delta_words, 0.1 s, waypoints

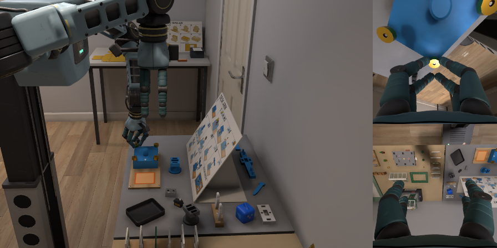R -67 280 714, 0 100 0, -7 0 100, 112, tips 19 -66 131, 19 66 131, -19 66 131, -19 -66 131. L -210 705 1289, -11 99 12, -76 0 -65, 14, tips 18 14 130, 19 -16 130, -19 -8 129, -19 8 129. Base. Camera 1572, 1 43 90, 100 -2 0

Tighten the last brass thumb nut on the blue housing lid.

R away 1 tipaway 0t500500500i500500500m500500500r500500500 L left 1 away 2 ccw 1 open 12t500508500i500492500m500485501r500516501 B500500500
